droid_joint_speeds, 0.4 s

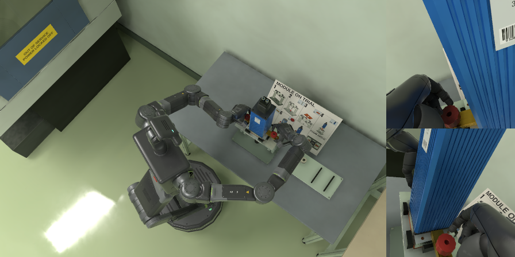R joints 87 37 -83 59 131 -75 -50, 555 -168 271, -24 25 -94, 34 93 15, 30, tips 15 15 124, 15 78 125, 6 43 74, -10 41 66, -22 39 59. L joints 63 11 -63 110 15 -113 97, 493 -3 265, 27 -19 -94, -86 -48 -15, 23, tips 15 -20 124, 15 -73 125, 6 -44 74, -10 -41 66, -21 -39 60. Torso joints 324. Base. Camera -2 -597 2026, 11 37 -92, 85 -52 -10

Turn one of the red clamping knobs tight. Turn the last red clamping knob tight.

[-0.03, -0.01, 0.00, -0.01, -0.01, 0.01, -0.02, 0.69, 0.000, 0.000, 0.000, 0.000, 0.000, 0.000, 0.000, 0.000, 0.000, 0.000, 0.000, 0.000, 0.000, 0.000, 0.000, 0.00, 0.00, 0.00, 0.00, 0.00, 0.00, 0.00, 0.77, 0.000, 0.000, 0.000, 0.000, 0.000, 0.000, 0.000, 0.000, 0.000, 0.000, 0.000, 0.000, 0.000, 0.000, 0.000, 0.000, 0.000, 0.000, 0.000]
